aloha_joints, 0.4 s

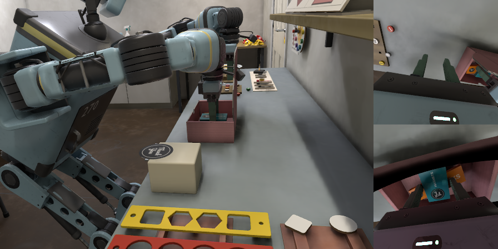R joints 137 10 -97 88 -79 85 -104, 515 9 45, 1 0 -100, 0 -100 0, 68. L joints 142 43 -92 93 103 -98 51, 553 240 127, -1 0 -100, 1 -100 0, 40. Torso joints 274. Base. Camera 621 -842 349, -21 91 -36, 98 20 -7
[2.474, 0.749, -1.610, 1.622, 1.796, -1.718, 0.894, 0.36, 2.383, 0.182, -1.696, 1.537, -1.380, 1.487, -1.810, 0.62, 0.274, 0.000, 0.000, 0.000]

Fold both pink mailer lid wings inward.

[2.473, 0.747, -1.611, 1.621, 1.796, -1.718, 0.895, 0.36, 2.480, 0.283, -1.651, 1.606, -1.294, 1.561, -1.835, 0.62, 0.275, 0.000, 0.000, 0.000]
